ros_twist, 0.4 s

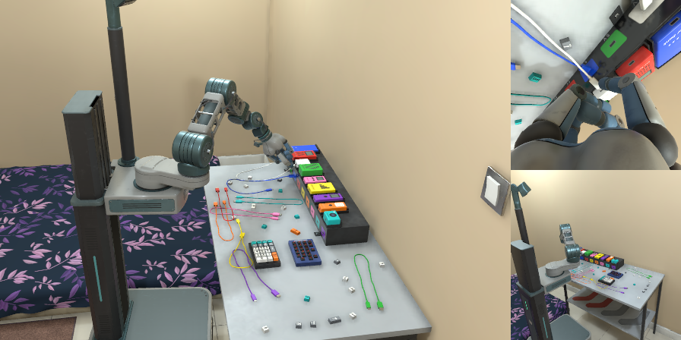R 601 311 99, 64 4 -77, 77 3 64, 0, tips 0 21 128, 20 0 158, 0 -19 96, -20 0 158. Base. Camera 322 -1707 1115, 6 89 -46, 100 -6 2

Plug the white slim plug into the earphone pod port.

twist: {linear: {x: -0.018, y: 0.006, z: -0.020}, angular: {x: 0.06, y: -0.59, z: -0.21}}
gripper: {position: 0.000}
thumb: {thumb_x: 0.000, thumb_y: 0.000, thumb_z: 0.000}
index: {index_x: 0.000, index_y: 0.000, index_z: 0.000}
middle: {middle_x: 0.000, middle_y: 0.000, middle_z: 0.000}
ring: {ring_x: 0.000, ring_y: 0.000, ring_z: 0.000}
cmd_vel: {linear: {x: 0.000, y: 0.000}, angular: {z: 0.000}}
